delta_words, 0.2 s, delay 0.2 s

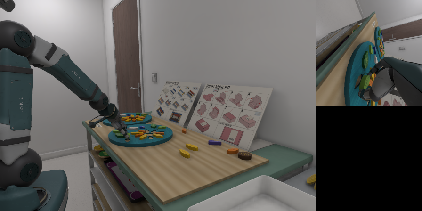R -159 302 946, 55 83 8, -17 1 99, 28, tips 15 16 124, 15 75 126, 7 44 67. Base. Camera 362, 0 17 98, 100 3 0

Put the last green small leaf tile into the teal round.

R left 2 down 7 near 1 tipaway 1 ccw 1 tipright 1 close 15t501506499i501493499m500500500 B500500500
